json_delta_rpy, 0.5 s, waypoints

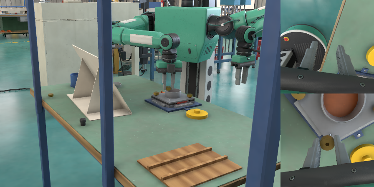R 499 156 882, 0 -1 -100, -70 72 0, 25. L 342 438 919, -1 -2 -100, 96 -29 0, 35. Base. Camera 1730 880 1262, -78 -56 -28, -58 81 1

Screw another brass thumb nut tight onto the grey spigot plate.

{"right": {"position": {"x": 6.1, "y": 14.1, "z": 0.0}, "rotation": {"roll": 0.2, "pitch": -0.6, "yaw": 7.0}, "grip": 0.00}, "left": {"position": {"x": 0.0, "y": -0.3, "z": 0.1}}}
